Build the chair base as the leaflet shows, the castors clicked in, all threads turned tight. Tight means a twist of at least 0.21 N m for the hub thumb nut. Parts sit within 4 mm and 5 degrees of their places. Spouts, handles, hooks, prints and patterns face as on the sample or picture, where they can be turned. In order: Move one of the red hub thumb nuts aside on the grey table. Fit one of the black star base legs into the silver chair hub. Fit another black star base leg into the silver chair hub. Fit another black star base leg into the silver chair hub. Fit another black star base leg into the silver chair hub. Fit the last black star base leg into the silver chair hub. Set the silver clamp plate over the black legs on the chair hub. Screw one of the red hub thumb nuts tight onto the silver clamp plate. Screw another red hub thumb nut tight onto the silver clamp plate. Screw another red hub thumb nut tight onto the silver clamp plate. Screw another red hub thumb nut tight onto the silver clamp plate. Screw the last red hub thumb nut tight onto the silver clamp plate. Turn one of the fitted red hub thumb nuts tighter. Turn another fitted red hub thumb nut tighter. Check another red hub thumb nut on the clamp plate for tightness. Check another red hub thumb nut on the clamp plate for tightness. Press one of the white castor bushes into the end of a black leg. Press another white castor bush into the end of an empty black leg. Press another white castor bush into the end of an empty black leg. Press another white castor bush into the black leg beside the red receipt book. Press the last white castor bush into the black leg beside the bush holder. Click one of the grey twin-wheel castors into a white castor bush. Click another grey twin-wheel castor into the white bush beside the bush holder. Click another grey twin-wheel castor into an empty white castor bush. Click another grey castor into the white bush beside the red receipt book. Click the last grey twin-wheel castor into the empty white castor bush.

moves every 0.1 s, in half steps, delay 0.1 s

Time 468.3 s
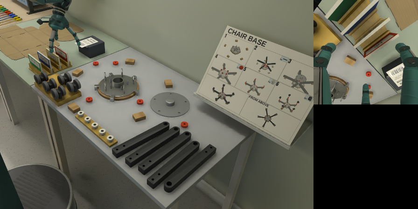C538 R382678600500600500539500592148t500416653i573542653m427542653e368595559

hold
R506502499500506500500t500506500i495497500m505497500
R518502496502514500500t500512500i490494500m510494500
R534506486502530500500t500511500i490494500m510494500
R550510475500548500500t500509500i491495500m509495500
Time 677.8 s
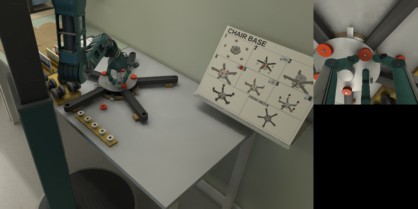C538 R464695538501600501423501436036t500473652i523513653m478513652e436631462

R540504448t500505499
R527502484t500507498
R519500531
R521500559t500501500
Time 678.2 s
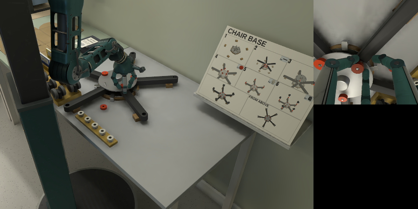C538 R471696531500600500423500436035t500474652i522513652m478513653e431630459

R525498566t500499500
R500500535m507496498
R463500500t500499500m505497498
R439500485m501499500
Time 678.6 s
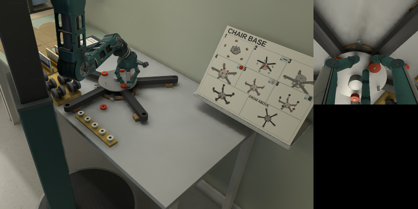C538 R473696541500600500423500436036t500474652i522513653m477513653e435632468

R435500486
R473500481i494496498
R518500469
R541502454i499500500
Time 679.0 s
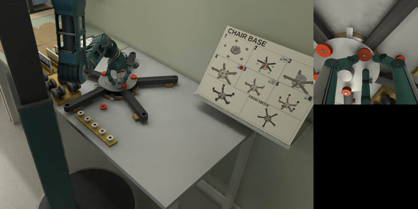C538 R464695537501600501423501436036t500473652i523513653m478513653e436631462

R541504446t500505499
R529502481t500507499
R519498531
R519498559t500501500
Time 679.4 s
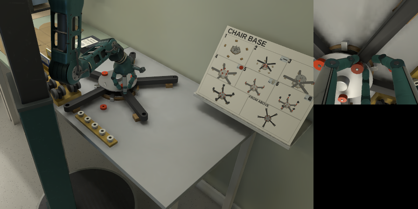C538 R471696531500600500423500436035t500474653i522513653m477513653e431630459

R526498568t500499500
R500502537m508496497
R463502500
R439500483m501499500
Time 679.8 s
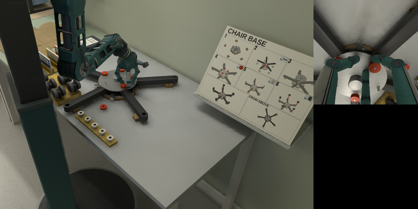C538 R473696541500600500423500436035t500475653i522513653m477513653e435632468

R435498486
R473498481i494496498
R518500469
R541502454i499500500
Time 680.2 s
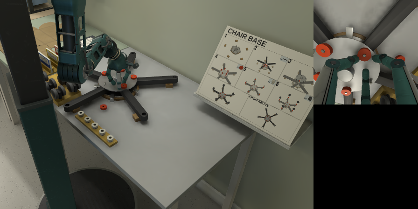C538 R463696537501600501423501436036t500473653i523513653m478513653e436631462

R541504446
R529502481t500507498
R519498529
R521498559t500501500
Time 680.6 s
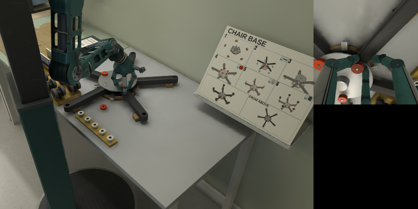C538 R471696531500600500423500436035t500474653i522513653m478513653e431630459

R525498566t500499500
R500500537m507496497
R466502502t500499500m505497498
R441500485m501499499
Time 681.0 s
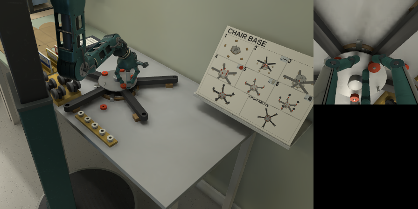C538 R473696541500600500423500436036t500475652i523513653m477513653e435632468

R435498486i496498498
R471498482i494496497
R518502469
R541502454i499500500
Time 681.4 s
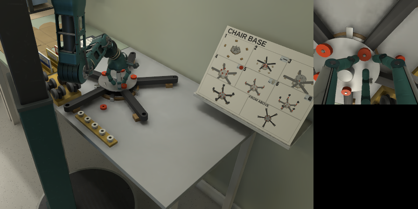C538 R463695537501600501423501436036t500473653i523513652m478513652e436631462

R541504446t500505499
R530502479
R518498525t500504499
R499498539t500501500
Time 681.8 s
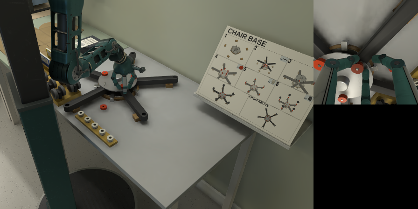C538 R471696531500600500423500436035t500474653i522513652m478513652e431630459

R488496540t500499500
R492498530m501500500
hold
hold
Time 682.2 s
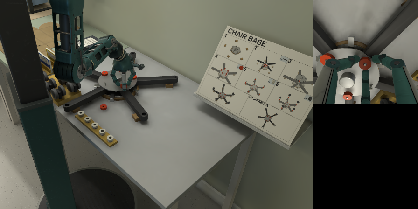C538 R469696537500600500423500436035t500474652i522513652m477513652e434631463

hold
hold
hold
hold
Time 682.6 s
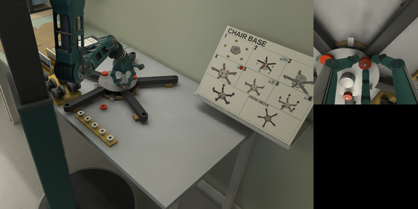C538 R469696536500600500423501436035t500474652i522513652m478513652e434631463

R500502502
R500500500
hold
hold
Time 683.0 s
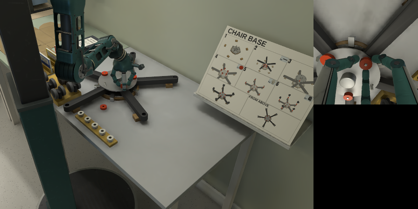C538 R469696536500600500423500436035t500474652i522513652m478513652e434631463

hold
Rt500505500i496498500m504497500
R498502500m508495500
Rt500505500i496498500m504498500
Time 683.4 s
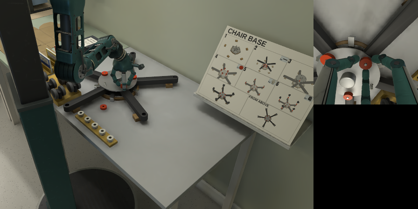C538 R469696536500600500423500436033t500475652i521512652m478513652e434631463

R500502498500504500500i499499500m499501500
R502502498500526500500t500512495i485492493m515491492
R500502498498550500500t500523488i473484482m529483481
R500502500498564500500t500526485i471483479m532482477
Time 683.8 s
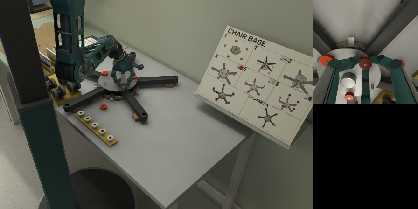C538 R469696536500600501419501442027t500479653i518510652m481511652e435632463

R500500498500572500500t500527484i469482477m532481476
R499500496500578500500t500528483i465480473m534480474
R499500496500582500500t500529482i464479471m535480472
R499500496498584500500
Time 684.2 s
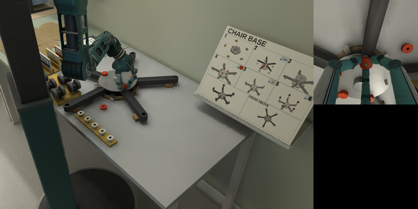C538 R469696537500600501401500488023t500480651i518510652m483510651e438633470

R497500497498582500500
R498498500500576500500
R499498504500568500500i467481473m538478471
R501500506500560500500
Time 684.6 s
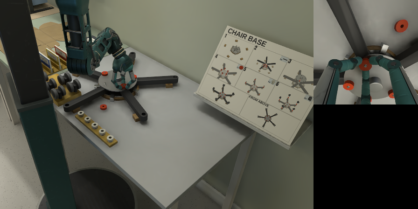C538 R469696536501600500410500544023t500482651i515509651m480512652e440633479

R503500505500550500500i468482475m539477470
R503498505500532502500
hold
hold
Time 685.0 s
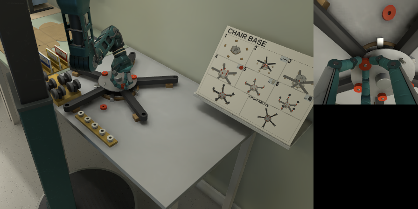C538 R469696536500600500428500570023t500480651i515509651m480511652e441633484

R504500501500504500500
hold
hold
Rt500516492i482490489m521487488
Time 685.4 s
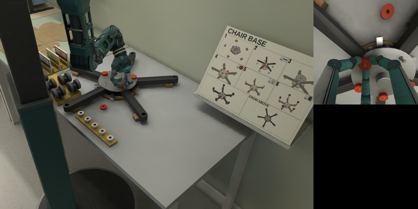C538 R469696536500600500429500571023t500480651i515509651m481511652e441633485

Rt500499500i499500500m501500500
Ri501500500m499500500
Rt500499500i501500500m499501500
Rt500499500i501500500m499501500
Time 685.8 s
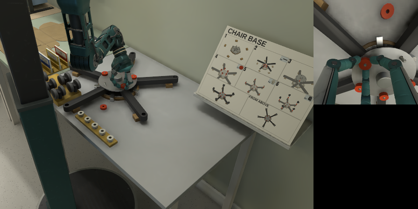C538 R469696536500600500430500572028t500478651i518510652m479512653e441633485

Rt500497500i501500499m499501499
Rt500497500i502501499m498501499
Rm498501499
hold
